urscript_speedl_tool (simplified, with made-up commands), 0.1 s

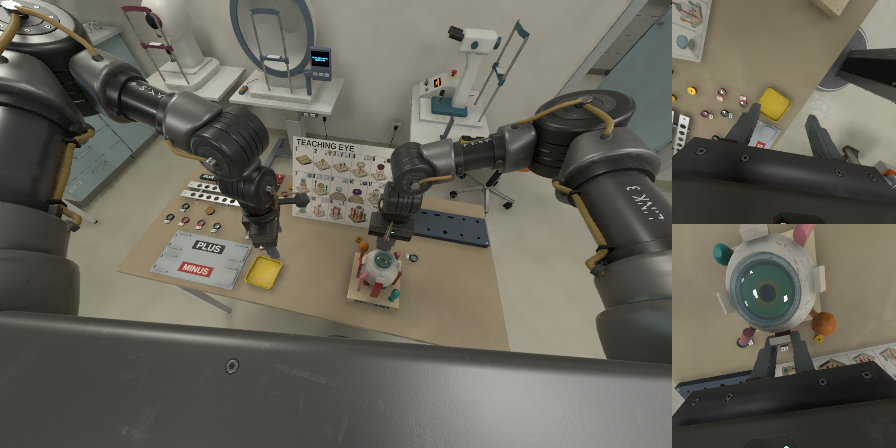R 143 595 312, -1 100 -4, -98 -1 20, 22. L -151 494 270, 0 100 -1, 7 -1 -100, 63. Base. Camera 1592, 0 84 54, 100 0 0

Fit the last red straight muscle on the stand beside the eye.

right: speedl(in_tool([-0.005, -0.001, 0.024, 0.00, 0.00, 0.00]), a=5)
right: rq_move(225)
left: speedl(in_tool([0.000, 0.000, 0.000, 0.00, 0.00, 0.00]), a=5)
left: rq_move(106)
set_base([0.000, 0.000, 0.00])
